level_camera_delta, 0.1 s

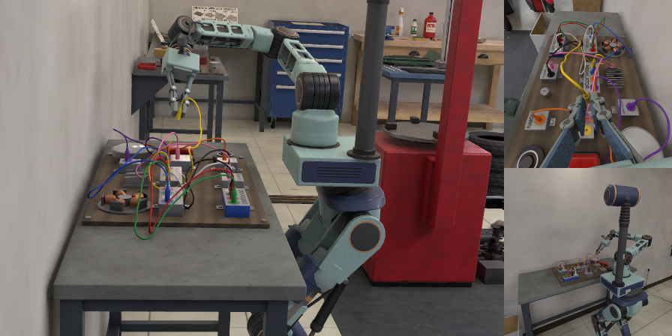R -180 367 1994, 6 69 -72, -94 -22 -28, 11. Base. Camera 548, 1 25 97, 100 -5 0

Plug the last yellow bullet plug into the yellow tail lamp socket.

R497519532504512487494 B500500500
